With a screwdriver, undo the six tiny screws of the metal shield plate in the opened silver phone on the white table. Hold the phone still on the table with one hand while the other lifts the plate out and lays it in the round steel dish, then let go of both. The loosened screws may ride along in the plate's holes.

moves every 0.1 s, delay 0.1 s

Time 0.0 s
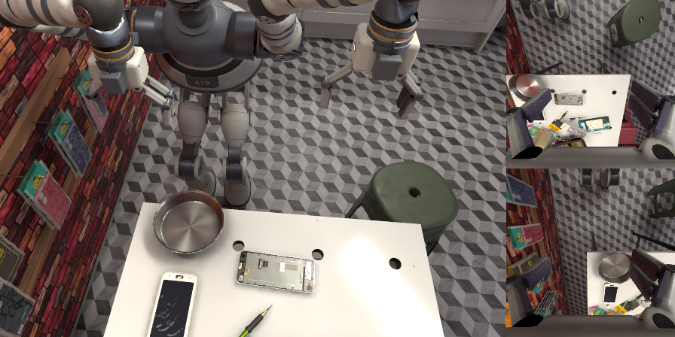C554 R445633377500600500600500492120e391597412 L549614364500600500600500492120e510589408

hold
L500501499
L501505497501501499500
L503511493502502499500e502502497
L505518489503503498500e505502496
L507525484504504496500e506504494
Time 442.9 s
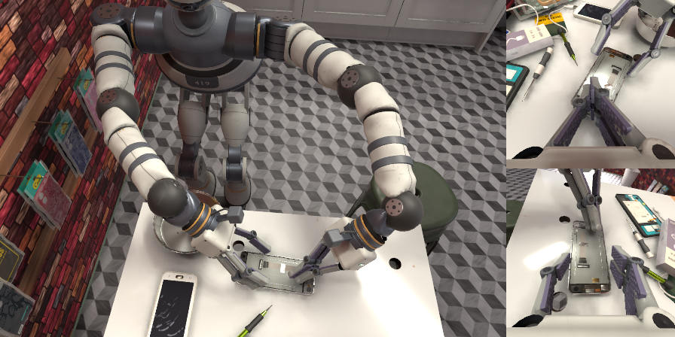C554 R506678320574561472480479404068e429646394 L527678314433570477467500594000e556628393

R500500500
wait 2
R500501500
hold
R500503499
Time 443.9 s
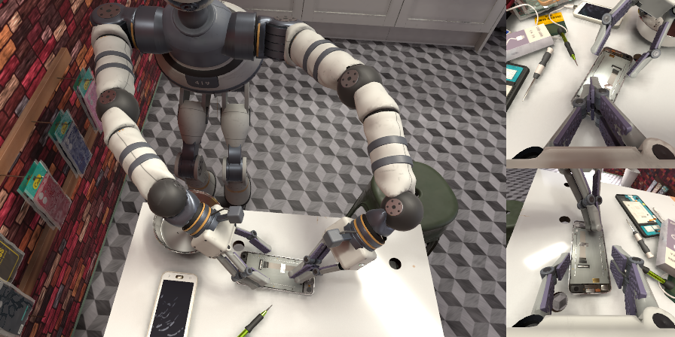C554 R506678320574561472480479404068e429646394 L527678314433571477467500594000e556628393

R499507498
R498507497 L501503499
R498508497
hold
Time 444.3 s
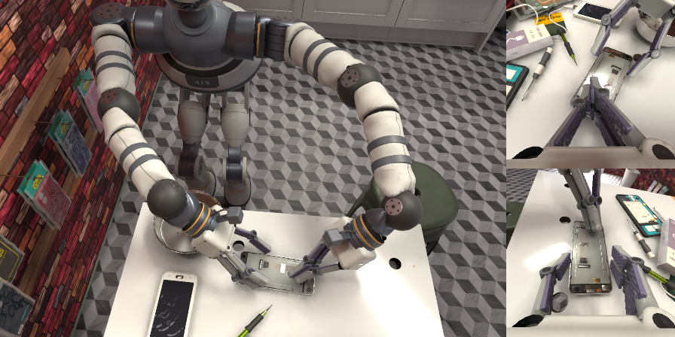C554 R506679320575561472480480404069e429646394 L527678314433570477467500594000e556628393

R498508497 L502503499
hold
hold
R497508497
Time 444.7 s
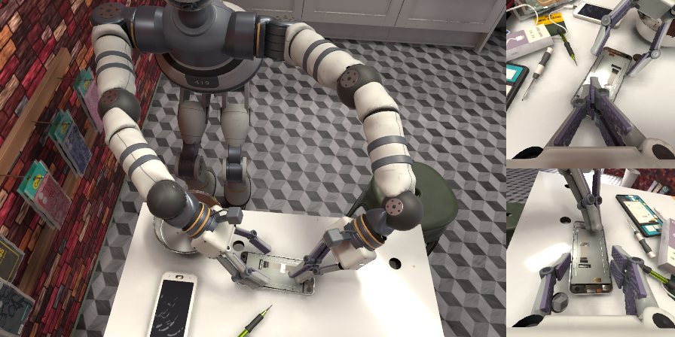C554 R506679320575560473480481404068e430647394 L527678314433570477467500594000e556628393

hold
L502504498
hold
L503504498
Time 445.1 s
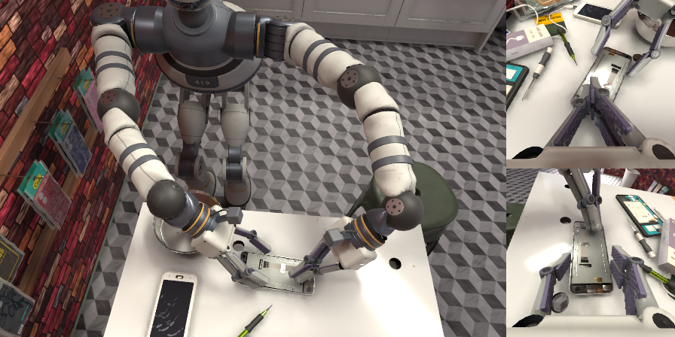C554 R506679320575560472480481404068e429647394 L527678314433570477467500594000e556628393

L502504499
hold
hold
R500501499500500500500
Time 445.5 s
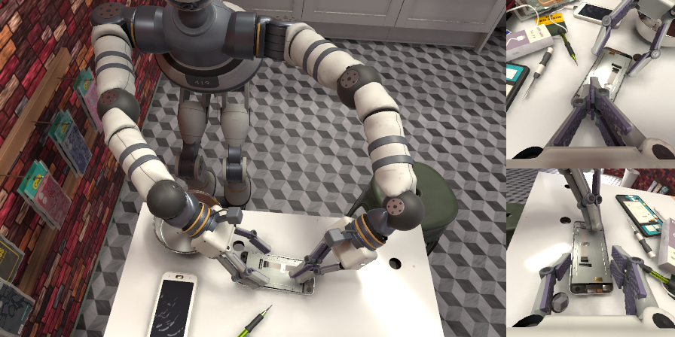C554 R506679320575560472480481404068e429647394 L527678314433570476467500594000e556628393

hold
hold
hold
R501501499500500500500
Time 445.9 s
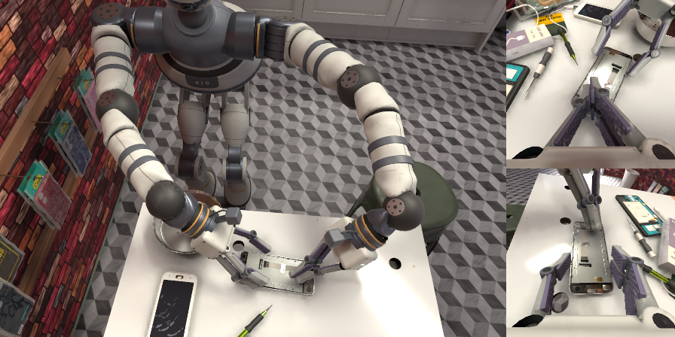C554 R506679320575560473480482404068e428647394 L527678314433570477467500594000e556628393

hold
hold
R500501500
R500501500500500500503
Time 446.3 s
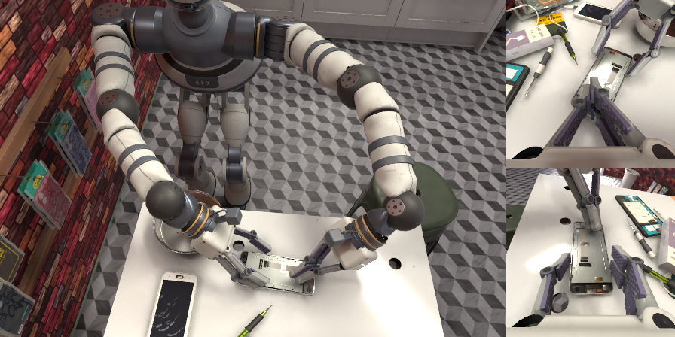C554 R506679320576560473480482404068e429647394 L527678314433570477467500594000e556628393

R499503498499500501500
R498506497498500503500
R498506497
R499504497499500502500
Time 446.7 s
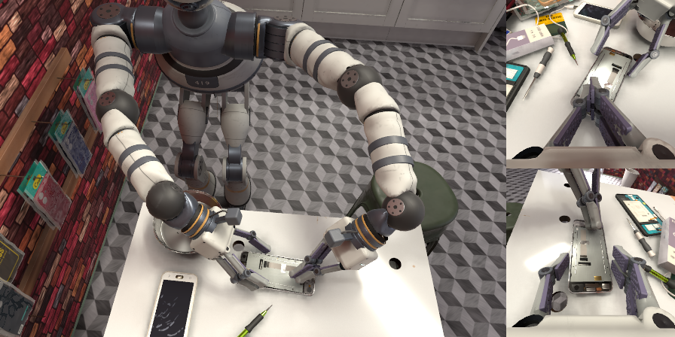C554 R506680319575560472480480404072e428647394 L527678314433570477467500594000e556628393

hold
L502504499
hold
hold
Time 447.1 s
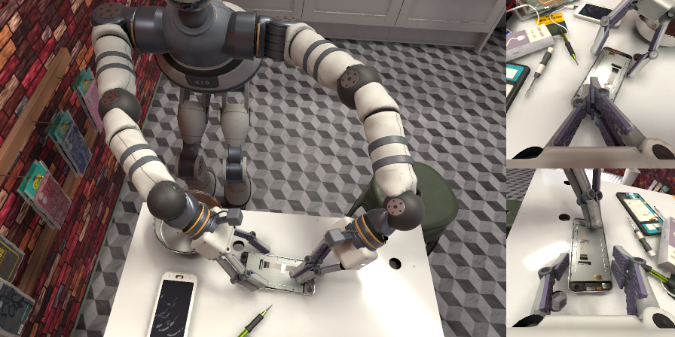C554 R506680319574561472481480404072e430647394 L527678314433570476467500594000e556628393

hold
R499502498499501501504
R499500498
R500499498
R500497498
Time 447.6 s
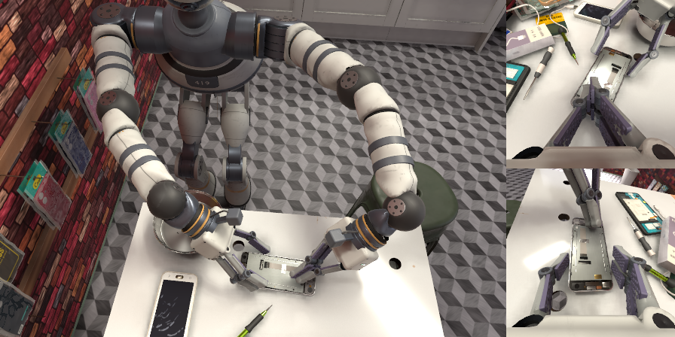C554 R506680319574561471480479404072e429647394 L527678313433570477467500594000e556628393

R500496499 L501505500
R500496500
R500497500 L501506500
R501498499
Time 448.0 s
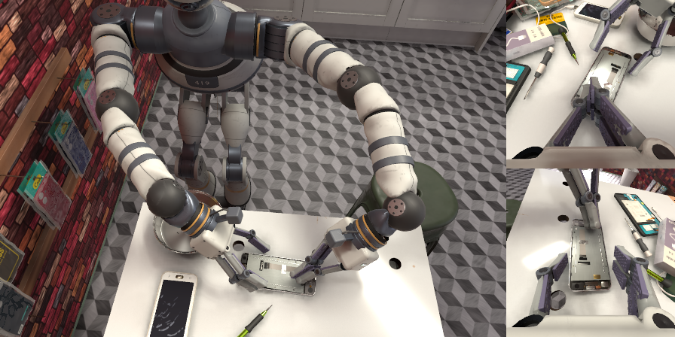C554 R505678319573561471480479404076e428646393 L527678313433570476467500594000e556628393

R501499499 L502507500
hold
hold
hold
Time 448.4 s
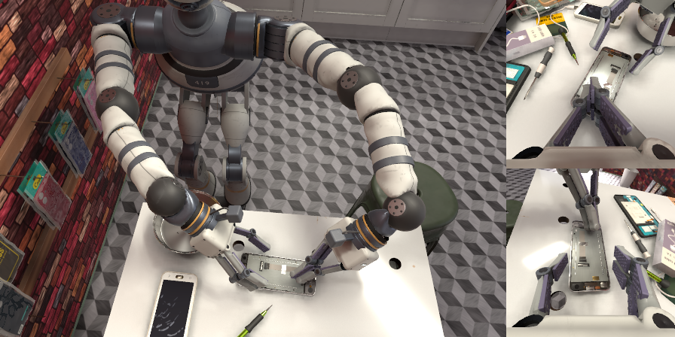C554 R506678319573561471480479404076e429646394 L527678313433570476467500594000e556628393

hold
hold
hold
R501502499
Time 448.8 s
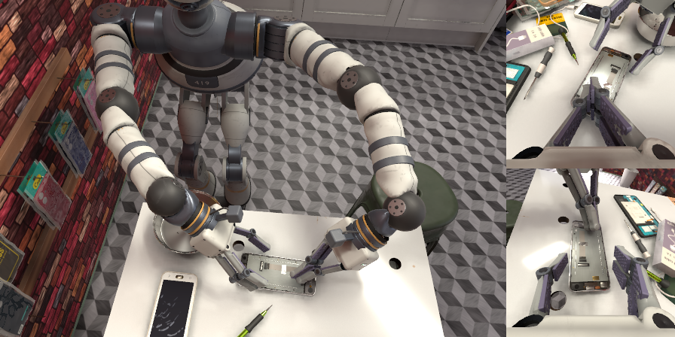C554 R506678319573561471480479404076e429646394 L527678313433570476467500594000e556628393

hold
R501501499
hold
hold
hold
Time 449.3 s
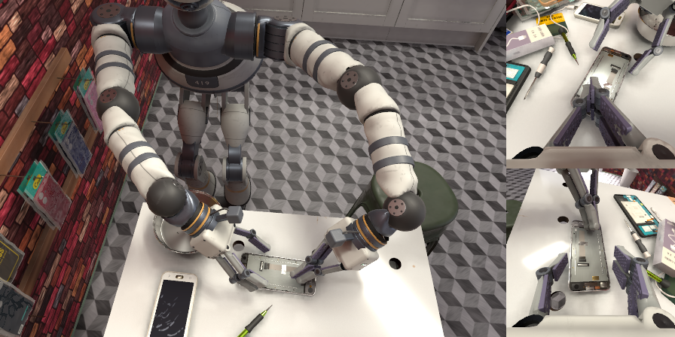C554 R506678319573561471480479404076e429646394 L527678313433570476467500594000e556629393

R501501499501500500495 L501505500
R501500498 L501503500
L500501500
L500500500
R500501499 L499499500
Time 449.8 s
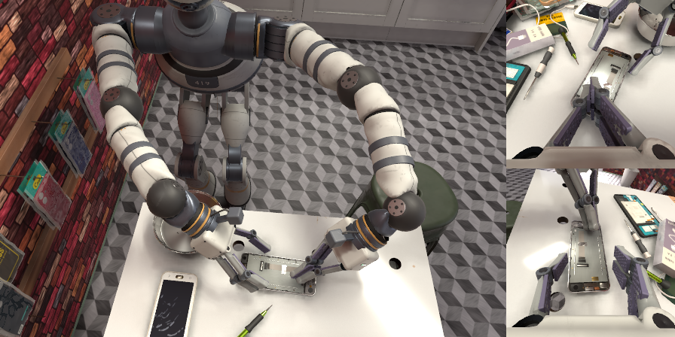C554 R506678318573562471480479404076e431645394 L527678313433570477467500594000e556628393

hold
L499499500
L499499499
L499500499
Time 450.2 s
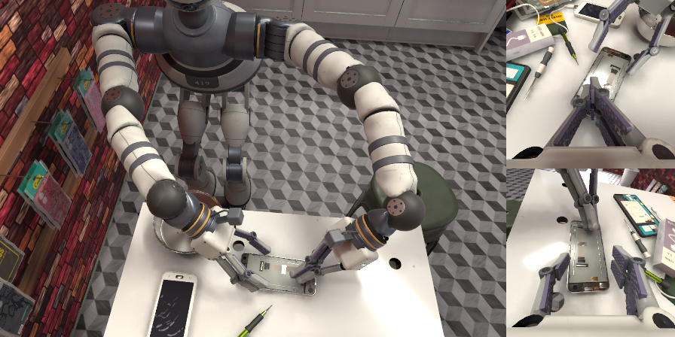C554 R506678318573562471480479404071e432645394 L527677313433571477467500594000e556628393

hold
hold
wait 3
R500500501
hold
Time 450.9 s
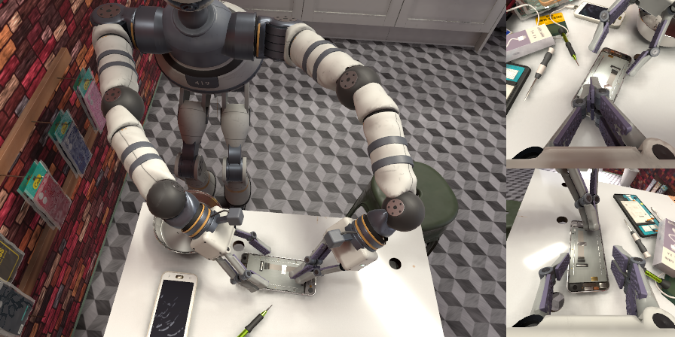C554 R506678318573562471480479404071e432645394 L527677313433571477467500594000e556628393

hold
R499500500
hold
hold
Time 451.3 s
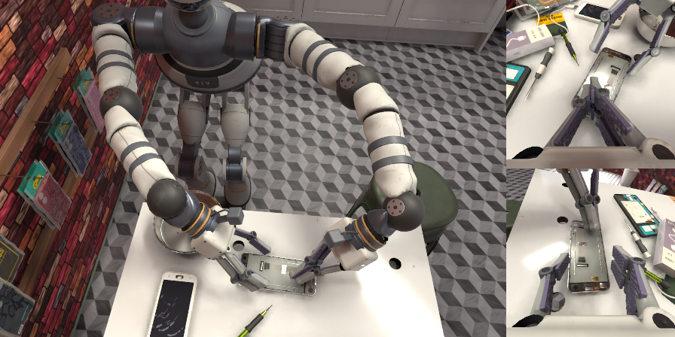C554 R506678319573562471480479404071e431645394 L527677313433571477467500594000e556628393

R500501500 L500501500
R500502500
R500503500 L500501500
R500503500 L500501500
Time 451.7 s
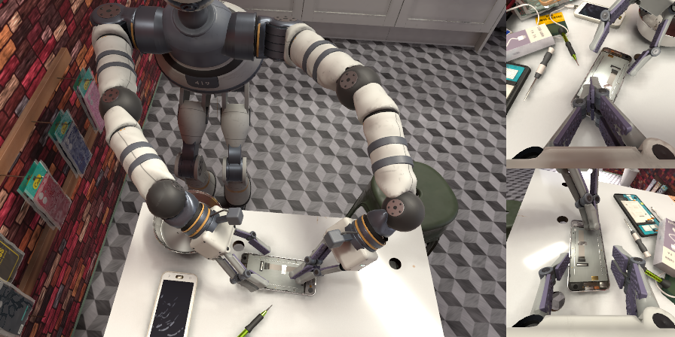C554 R506678318573562471480479404071e431645394 L527678313433571477467500594000e556628393

R499503500 L501502500
R499504499
R499505499 L501502499
R499506499 L501503499
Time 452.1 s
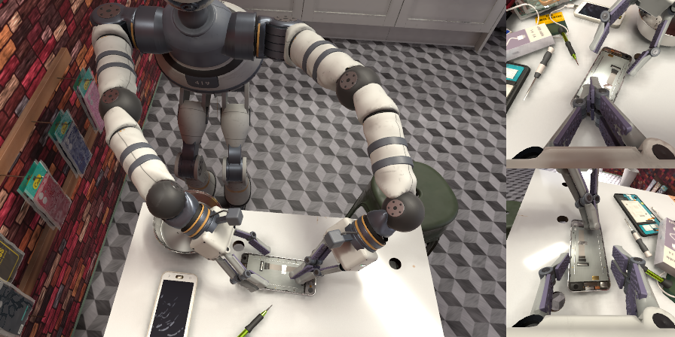C554 R506679319574561471480480404071e431646394 L527678313433571477467500594000e556628393

R498507498
R498507498 L501504500
R498507498
L502504499
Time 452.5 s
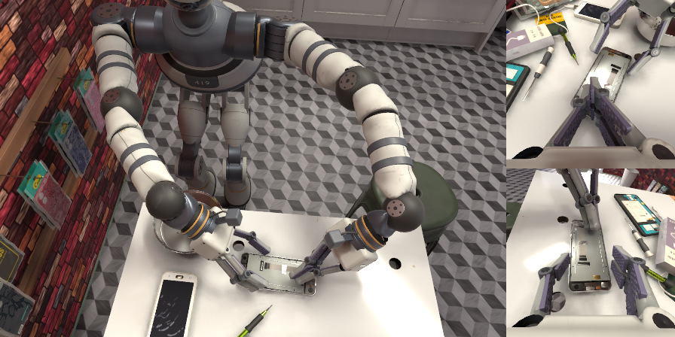C554 R506679319574561472480481404071e431646394 L527678313433570477467500594000e556629393

hold
hold
L503504499
hold
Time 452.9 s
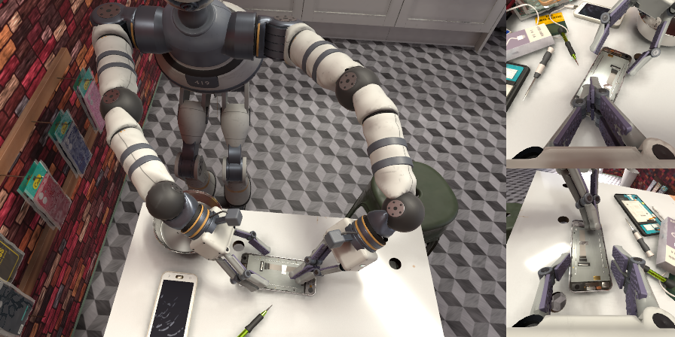C554 R506679319575560472479481404071e431646394 L527678313433570477467500594000e556629393

hold
L503504499
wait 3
L503503499
L502502499
L502501499
L501500499
L501499499
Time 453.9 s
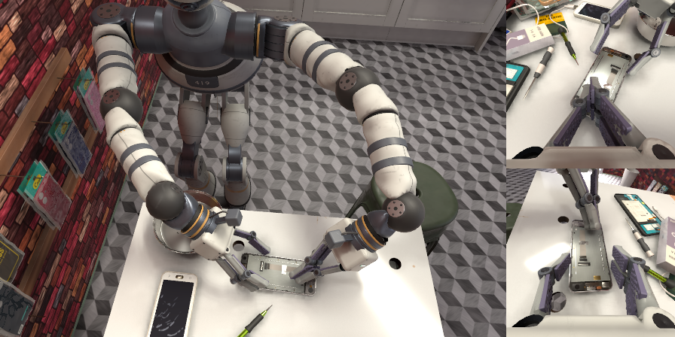C554 R506679319575560472479481404071e431646394 L527678313433570477467500594000e556629393

L501499499
hold
hold
hold
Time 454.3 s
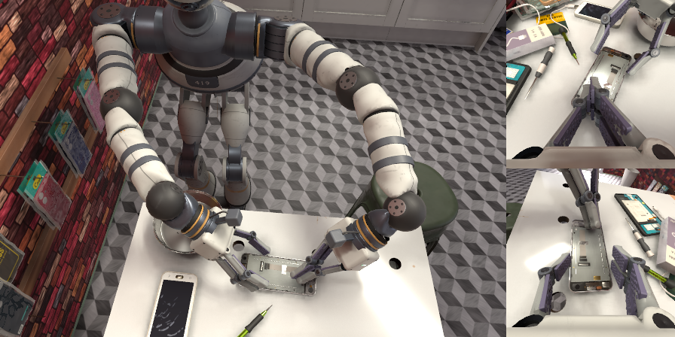C554 R506679319575561472480481404071e431646394 L528677313433571477467500594000e556628393

L500501499
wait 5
L500501499
hold
hold
L500502499
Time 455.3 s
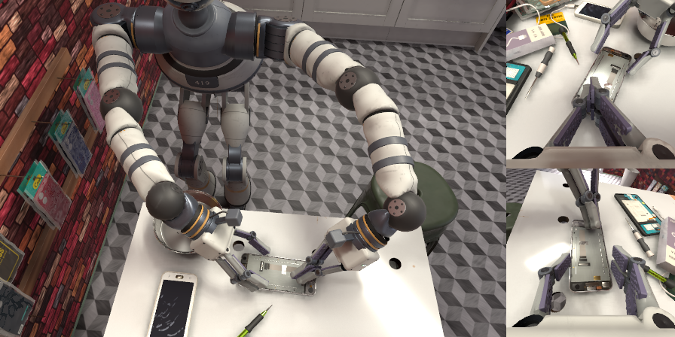C554 R506679319575561472480481404071e431646394 L528677313433571477467500594000e555629392

hold
L499501499
hold
hold
L500502499
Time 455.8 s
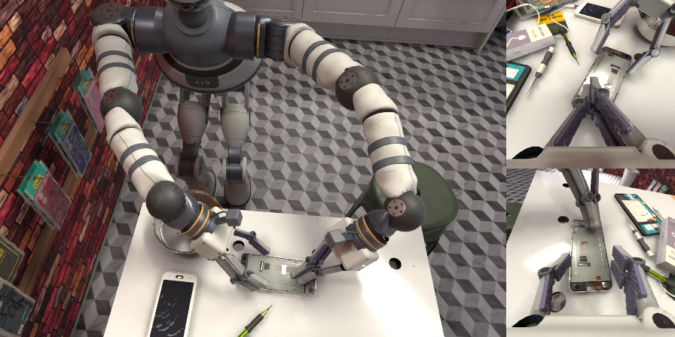C554 R506679319575561472480481404071e431646394 L527678313433571477467500594000e555629392

L500503499
hold
L501504499
hold
L502505499
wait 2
L502505499
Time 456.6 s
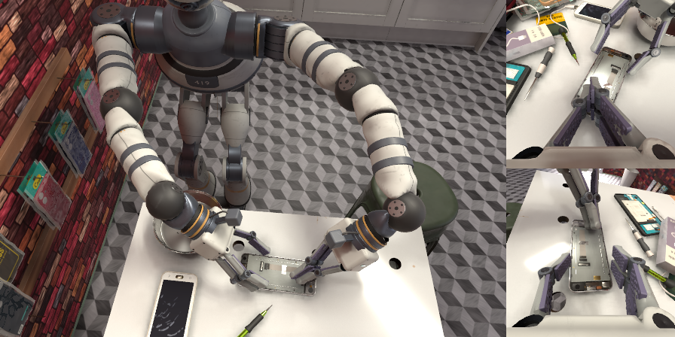C554 R506679319575560472479481404071e431646394 L527678313433570477467500594000e555629392

L503505499
hold
hold
L503506499
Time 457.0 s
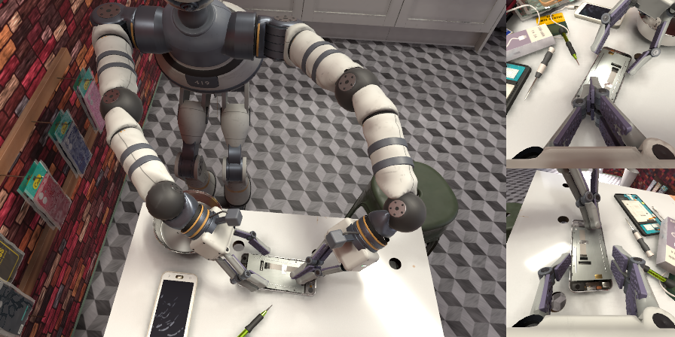C554 R506679319575560472479481404071e431646394 L528678313433570477467500595000e555629392

hold
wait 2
L503505498
hold
hold
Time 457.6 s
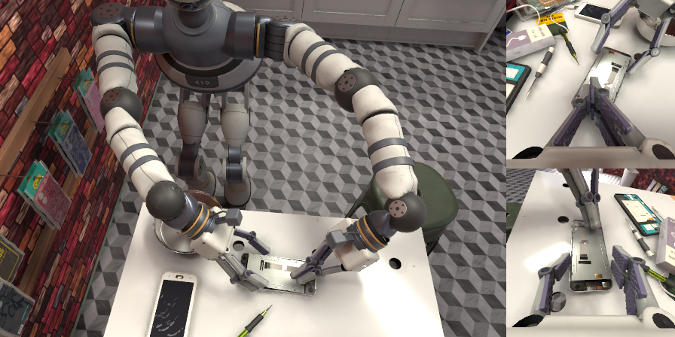C554 R506679319575560472479481404070e431646394 L528678313432570477467500595000e555630392

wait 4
R497507497 L503504499
R497508497499499502488
hold
hold
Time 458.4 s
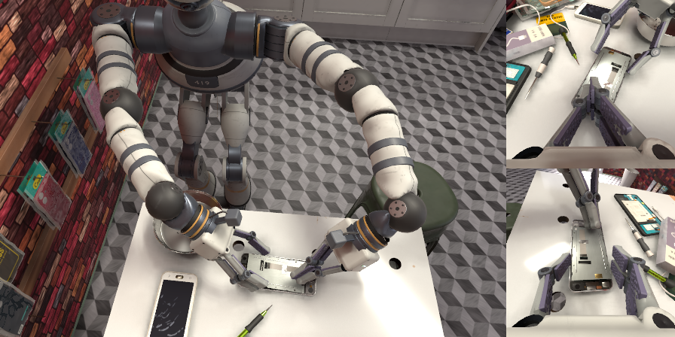C554 R506679319575560472480481404071e431646394 L528678313433570477467500594000e555630392

hold
hold
hold
hold
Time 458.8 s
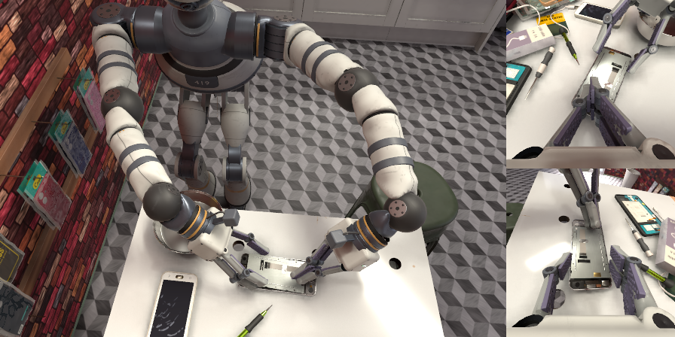C554 R505679319575560473481481404064e431646394 L528678313433570477467500594000e555629392

hold
R500509497498501503495
hold
hold
hold
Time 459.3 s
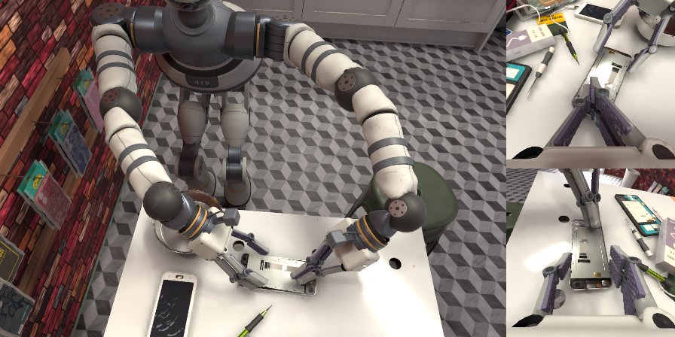C554 R505679319575560473481481404064e431646394 L528678313433570477467500594000e555629392

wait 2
L502504499
L502503499
L501502499
L501500499
L501499499
L502498499
L505498499
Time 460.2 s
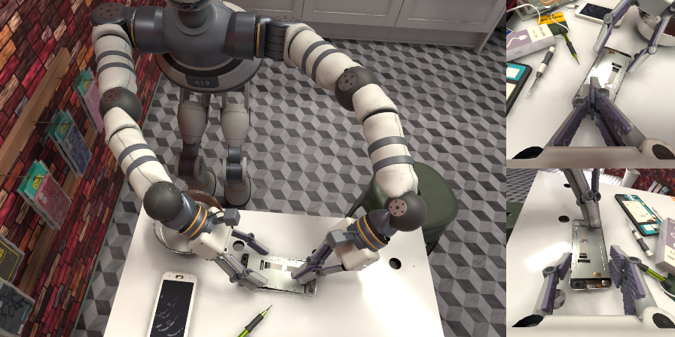C554 R505679319575560473481481404064e430646394 L528677313433571477467500594000e555629392

L508500500
L508502501
L508503501
hold
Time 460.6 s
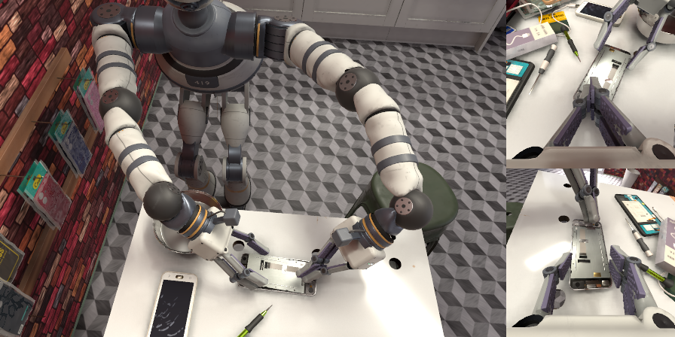C554 R505679319575560473481480404064e430646394 L531677314433571477467500594000e556629392

hold
hold
L500502499
L500503499
L500504499
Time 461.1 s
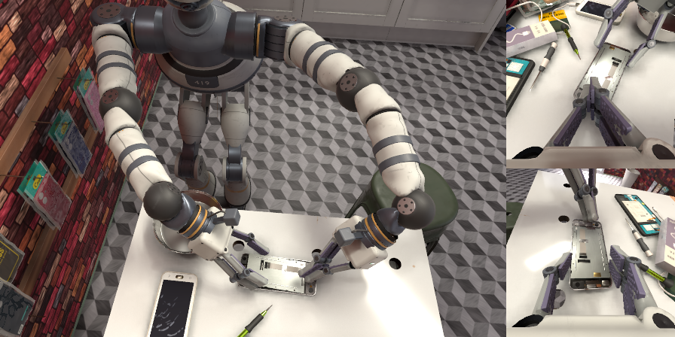C554 R505679319575560473481480404064e430646394 L531677314433571477467500594000e556630393

L501505499
L501505498
R500501499500500500500 L500501499
hold
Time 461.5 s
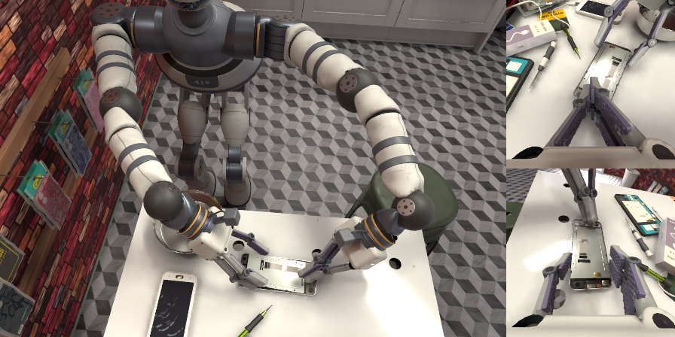C554 R505679319575560472480480404064e430646394 L531678314433570477467500594000e556630393

hold
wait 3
L501501499
L501503499
L501504499
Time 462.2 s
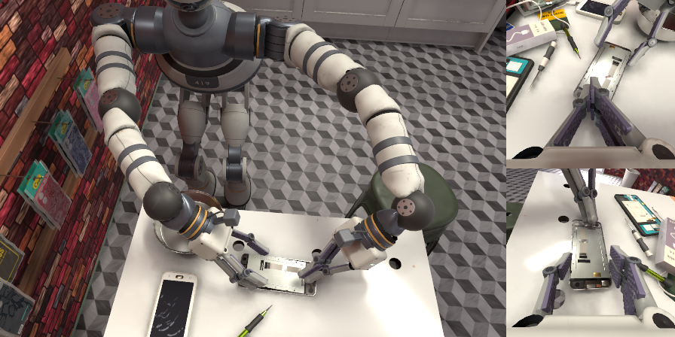C554 R505679319575560473481481404064e430646394 L531678314433571477467500594000e556630393

L501506499
hold
hold
R501501499
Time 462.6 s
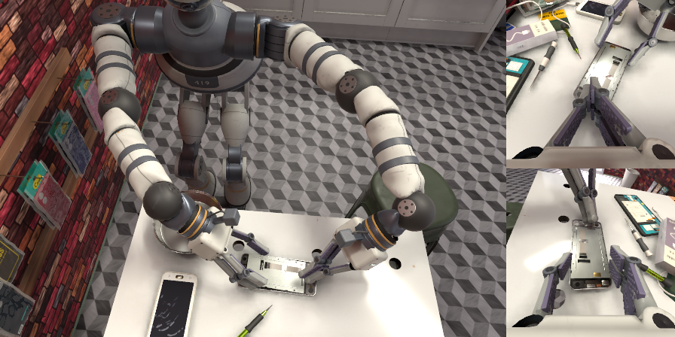C554 R505679319575560473480480404064e430646394 L532678314433570477467500594000e556631392

R501500499
R500498499
R499496499 L501505499
R496495500
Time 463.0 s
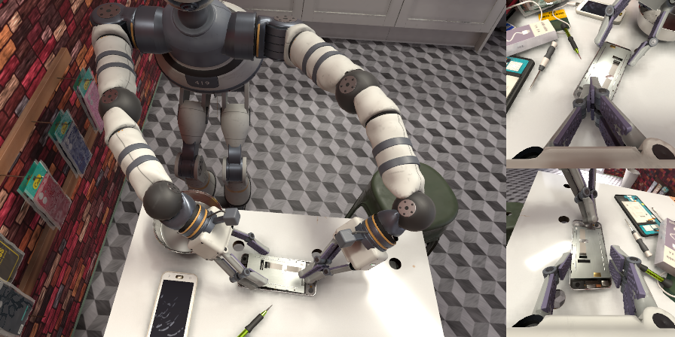C554 R505678319575560473481480404064e430646394 L532678314433570477467500594000e556631392

R494493501 L501504499
R489490503
R485486506
R482482509
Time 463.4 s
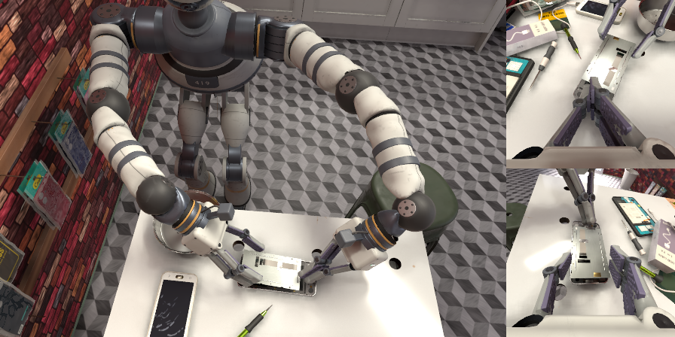C554 R501674320575560472480480404064e424645393 L532678313433570477467500594000e556631392

R482480511
R486484509
R490490506
R496495503 L501505499
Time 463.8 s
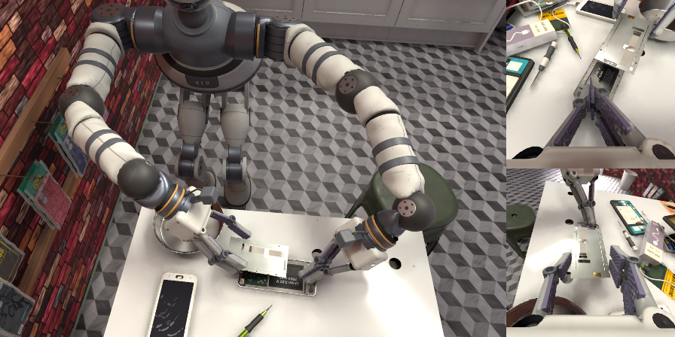C554 R495667323575560472480480404064e411643392 L532678314433570477467500594000e556631392

hold
R500500500
hold
hold
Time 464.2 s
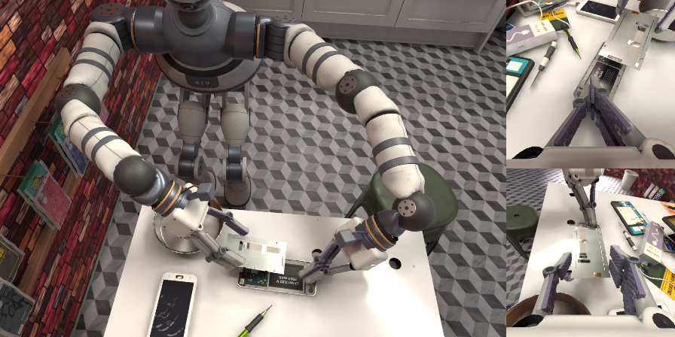C554 R494666324575560473481480404064e409642392 L532678314433570477467500594000e556631392

R495500502
R488500506501500501500
R477499512501500502500
R469498518501500503500 L501504499
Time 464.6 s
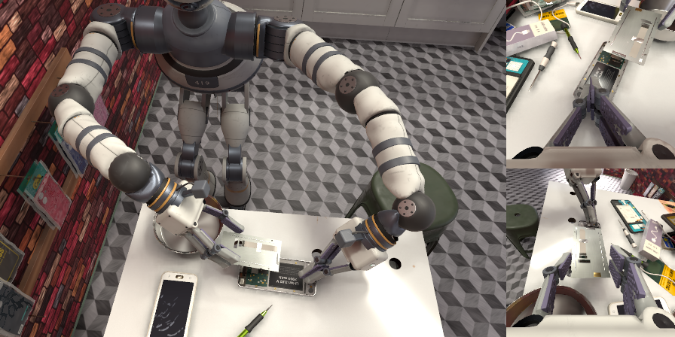C554 R491666326574561472480480404064e406642392 L532678314433570477467500594000e556631392

R463497522501499503500
R460497524502499503500
R459497524502499504500
R459497524502499504500
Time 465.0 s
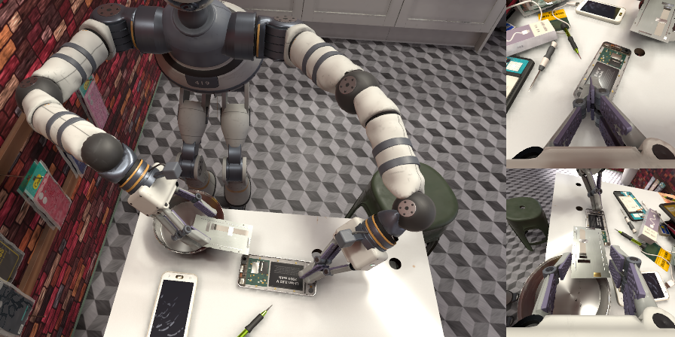C554 R475665335572564472480480404064e388640396 L532678313433570477467500594000e556631392

R464500521502499503500 L501505499
R470504517502499503500
R479509512
R487513507
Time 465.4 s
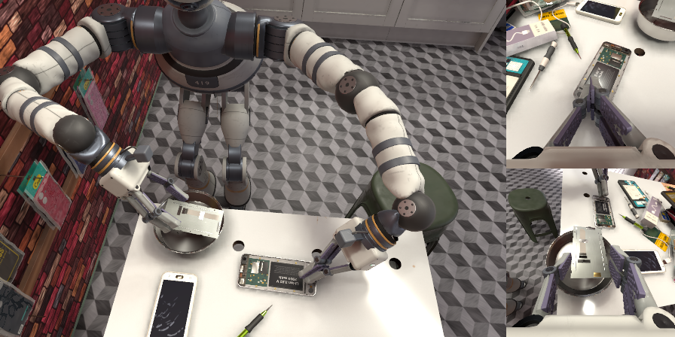C554 R461665343569567473481480404064e374640403 L532678314433570477467500594000e556631392

R494515503
R498514501
R500511500
R500508499
